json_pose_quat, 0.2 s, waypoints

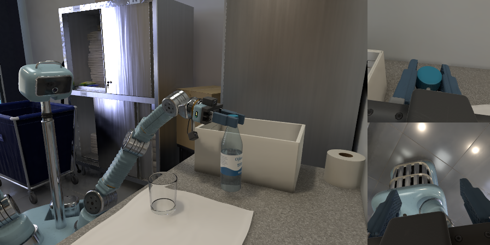R 425 -202 925, 0 0 -100, 0 -100 0, 94. L 532 632 1150, 77 63 -12, 63 -78 -1, 35. Camera 1181 305 1322, -94 25 -24, 25 97 0
{"right": {"position": [0.425, -0.202, 0.925], "rotation": [0.001, 1.000, 0.000, -0.001], "gripper": 0.094}, "left": {"position": [0.532, 0.632, 1.150], "rotation": [0.224, -0.707, -0.248, -0.623], "gripper": 0.035}}

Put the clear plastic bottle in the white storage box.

{"right": {"rotation": [0.000, 1.000, 0.000, -0.001]}, "left": {"position": [0.524, 0.626, 1.164], "rotation": [0.228, -0.704, -0.250, -0.625], "gripper": 0.027}}
